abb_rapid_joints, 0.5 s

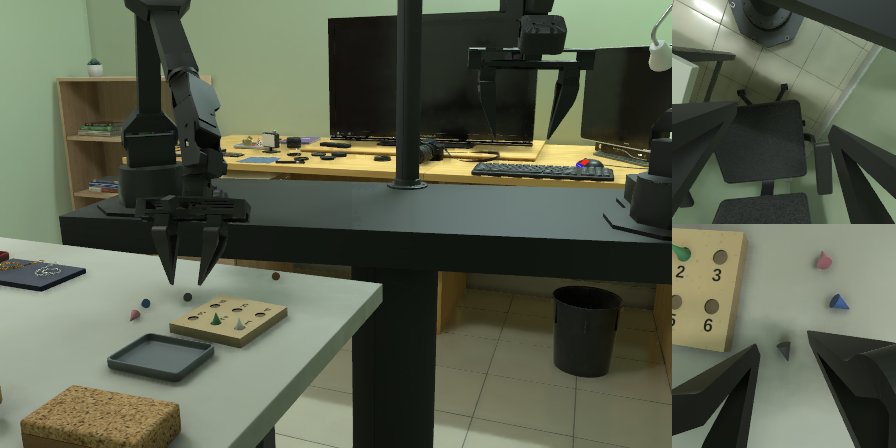R joints 41 19 115 -37 26 -117, 435 -219 32, 47 6 -88, 14 -99 1, 36. L joints 46 1 97 3 83 49, 300 205 214, -6 -3 -100, -6 100 -3, 66. Camera 1140 148 300, -94 -22 -25, -22 97 -2
T_ROB_R: MoveAbsJ [40.6,19.4,115.4,-36.7,25.8,-116.8], vmax, fine, tool0;
T_ROB_R: g_MoveTo 35.5;
T_ROB_L: MoveAbsJ [46.0,0.9,97.1,3.5,83.1,48.7], vmax, fine, tool0;
T_ROB_L: g_MoveTo 66.0;

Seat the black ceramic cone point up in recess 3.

T_ROB_R: MoveAbsJ [40.6,21.8,116.4,-41.0,23.3,-111.4], vmax, fine, tool0;
T_ROB_R: g_MoveTo 20.5;
